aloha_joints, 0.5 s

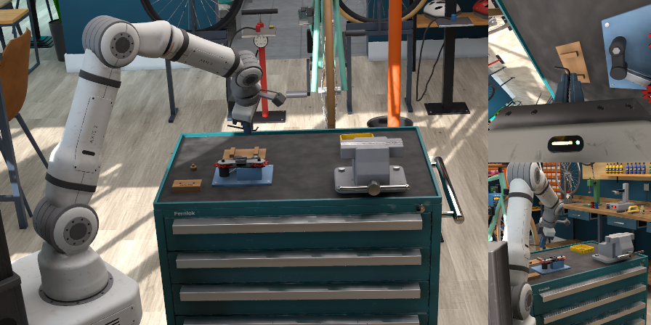R joints 4 19 99 33 48 -144, 638 54 97, 32 38 -87, -77 -43 -47, 3. Torso joints 454. Base. Camera -640 -1465 856, 58 71 -40, 75 -66 -6
[0.061, 0.327, 1.734, 0.570, 0.842, -2.522, 0.03, 0.454, 0.000, 0.000, 0.000]

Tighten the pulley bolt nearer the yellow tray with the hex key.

[0.175, 0.381, 1.647, 0.648, 1.092, -2.010, 0.00, 0.454, 0.000, 0.000, 0.000]
